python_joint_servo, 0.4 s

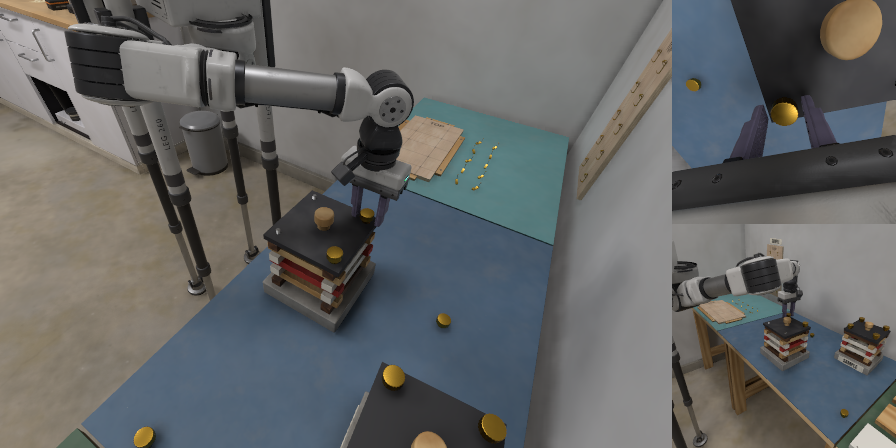R joints 55 109 -89 113 -72 83 129, 686 28 194, 0 0 -100, -95 -31 -1, 39. Torso joints 652. Base. Camera 985 -347 613, -52 51 -69, 66 75 6
arm.servo_j([0.957, 1.899, -1.557, 1.980, -1.264, 1.448, 2.260])
arm.gripper.move(0.039)
torso.move(0.652)
base.move(0.000, 0.000, 0.000)

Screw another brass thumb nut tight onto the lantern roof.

arm.servo_j([0.898, 1.925, -1.481, 1.840, -1.205, 1.553, 1.983])
